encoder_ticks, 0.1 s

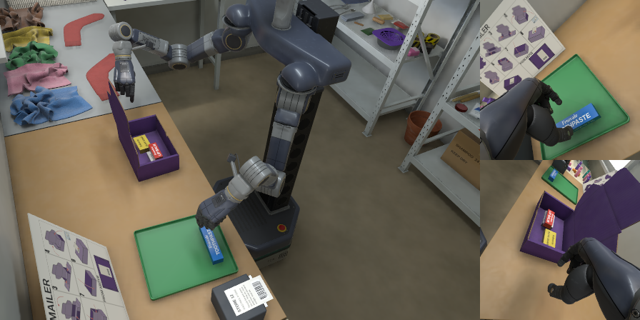R joints 41 59 -39 78 76 -105 -55, 516 -230 134, 0 0 -100, 24 97 0, 22, tips 15 21 125, 15 72 125, 6 43 74, -10 40 66, -21 39 59. L joints 46 36 -6 101 30 -106 -27, 458 415 103, 0 -1 -100, -100 7 0, 28, tips 15 -17 124, 15 -77 126, 7 -43 74, -10 -40 66, -22 -39 60. Torso joints 533. Base. Camera 771 1018 1087, -37 -59 -72, -89 45 10
2518,2721,1600,2936,2915,855,1425,22,15,21,125,15,72,125,6,43,74,-10,40,66,-21,39,59,2570,2455,1977,3201,2389,846,1736,28,15,-17,124,15,-77,126,7,-43,74,-10,-40,66,-22,-39,60,533,0,0,2048

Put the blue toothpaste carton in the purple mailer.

2518,2721,1600,2936,2915,855,1425,21,16,21,125,15,72,125,6,44,75,-10,40,66,-21,39,59,2583,2447,1978,3157,2386,884,1693,29,15,-17,124,15,-77,126,7,-43,74,-10,-40,66,-21,-39,59,533,0,0,2048
